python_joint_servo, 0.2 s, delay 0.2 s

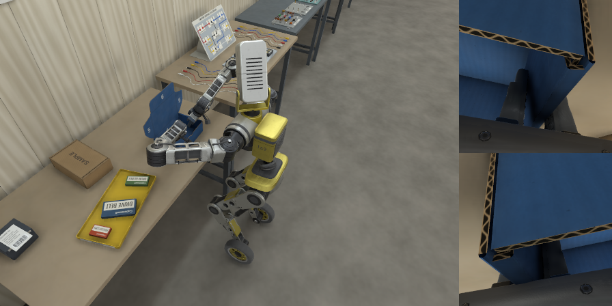R joints 98 29 -112 115 -119 69 -87, 455 -73 24, 45 3 -89, -5 100 1, 13. L joints 103 47 -114 125 -121 69 -91, 442 168 41, 47 1 -88, -5 100 -2, 17. Torso joints 319. Base. Camera -373 1042 1199, 31 -62 -72, -88 -47 3
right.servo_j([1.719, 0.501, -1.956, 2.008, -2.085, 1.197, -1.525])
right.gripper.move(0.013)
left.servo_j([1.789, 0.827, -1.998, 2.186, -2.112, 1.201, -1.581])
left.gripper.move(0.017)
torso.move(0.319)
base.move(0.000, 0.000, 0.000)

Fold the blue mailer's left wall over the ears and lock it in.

right.servo_j([1.699, 0.498, -1.977, 2.008, -2.136, 1.192, -1.496])
left.servo_j([1.797, 0.821, -1.997, 2.181, -2.103, 1.217, -1.591])
left.gripper.move(0.007)
